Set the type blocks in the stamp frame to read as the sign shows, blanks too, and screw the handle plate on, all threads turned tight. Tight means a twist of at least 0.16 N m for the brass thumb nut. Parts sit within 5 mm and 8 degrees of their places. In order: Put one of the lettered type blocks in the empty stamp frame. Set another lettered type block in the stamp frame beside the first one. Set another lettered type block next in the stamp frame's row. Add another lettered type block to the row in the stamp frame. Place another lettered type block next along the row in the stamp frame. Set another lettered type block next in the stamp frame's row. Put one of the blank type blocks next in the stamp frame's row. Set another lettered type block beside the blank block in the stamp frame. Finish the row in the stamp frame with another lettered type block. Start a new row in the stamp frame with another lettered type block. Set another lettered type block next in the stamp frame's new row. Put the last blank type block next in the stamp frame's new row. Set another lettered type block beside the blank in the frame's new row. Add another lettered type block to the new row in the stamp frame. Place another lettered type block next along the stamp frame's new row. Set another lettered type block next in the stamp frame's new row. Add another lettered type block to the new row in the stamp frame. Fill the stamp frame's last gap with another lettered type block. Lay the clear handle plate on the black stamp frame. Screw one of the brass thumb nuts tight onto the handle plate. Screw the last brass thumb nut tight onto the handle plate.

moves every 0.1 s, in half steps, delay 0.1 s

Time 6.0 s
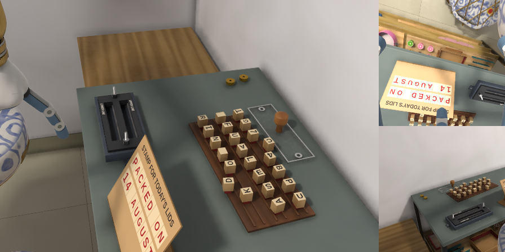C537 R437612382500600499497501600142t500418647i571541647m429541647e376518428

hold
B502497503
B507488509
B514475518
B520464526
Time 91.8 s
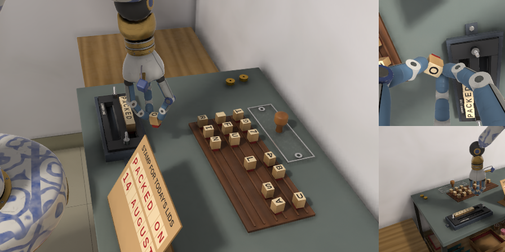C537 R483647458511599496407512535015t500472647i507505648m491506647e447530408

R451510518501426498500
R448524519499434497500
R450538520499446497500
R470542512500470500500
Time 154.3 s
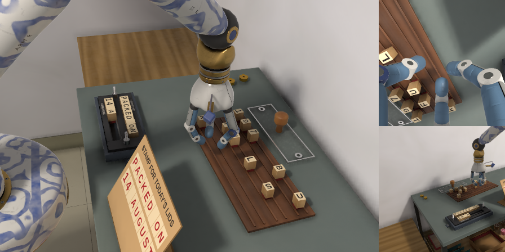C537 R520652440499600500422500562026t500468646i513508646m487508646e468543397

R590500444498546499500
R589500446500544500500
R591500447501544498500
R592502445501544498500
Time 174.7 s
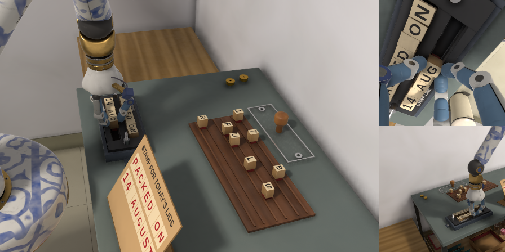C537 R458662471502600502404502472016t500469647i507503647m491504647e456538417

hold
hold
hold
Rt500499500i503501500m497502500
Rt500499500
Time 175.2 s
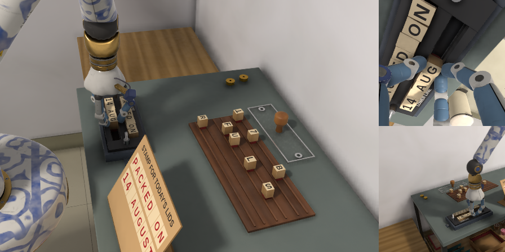C537 R458663472498600501404498473016t500470647i507503647m491504647e457539417

Rt500501500i503501500
Ri503501500
Rt500503500i502501500m500499500
Rt500503499i501501500m501499500
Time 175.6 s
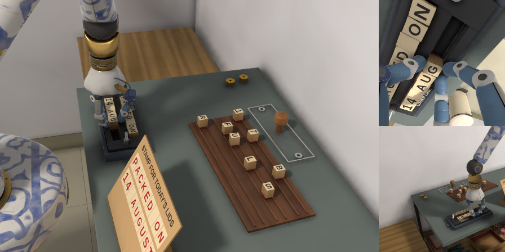C537 R458663472498600501404498473021t500469647i510505647m488506647e457539417

Rt500504499
Rt500503499i499500500
Rm502499500
Rt500501499
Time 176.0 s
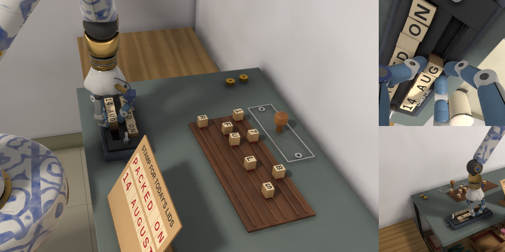C537 R458663472498600501404498473020t500470647i511506647m489505647e457539417

Rm503498499
Rt500499500
Rt500501500i502502500m497501500
Rm497501500
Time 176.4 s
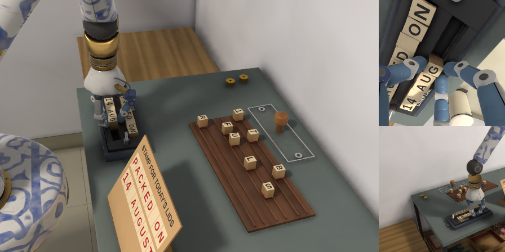C537 R458663472498600501404498473020t500470646i511506647m490505648e457539417

hold
Rt500502500i503501500m497502501
Ri503501500
Rt500502499m499501500
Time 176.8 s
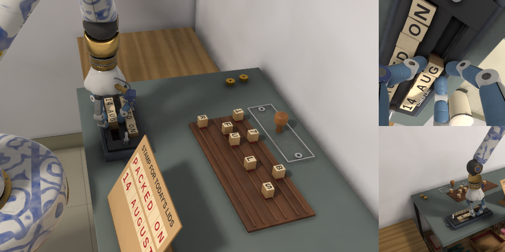C537 R458663472498600501404498473023t500470647i513508647m487506648e457539417

Rt500502499
hold
hold
Rt500501499
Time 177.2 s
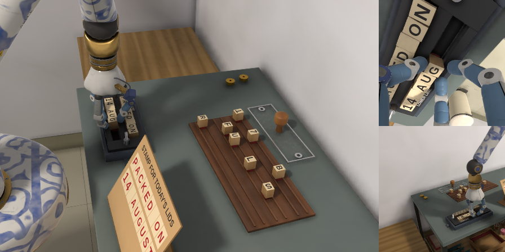C537 R458663472498600501404498473025t500471646i515508647m486507648e457539417

Rt500500499
Rt500499500
Rt500499501
R500498500t500500502
R500490500
R503478499500502500500t500501500
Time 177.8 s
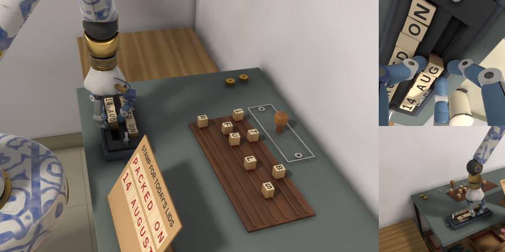C537 R458663472498600501404498473026t500469647i515508647m486507648e457539417

R517464497500512500500
R535454497500526500500t500500499m500501500
R547464494500546500500t500498499
R555478492498564499500t500498500m499501500
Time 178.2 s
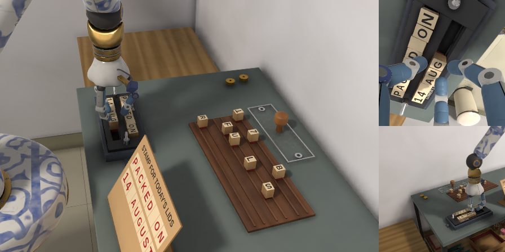C537 R460657471498600502402498479025t500470647i515508647m486507648e455536412

R560488492497574501500m499501499
R559492493498574499500
R559496493498574499500
R559498493500574500500
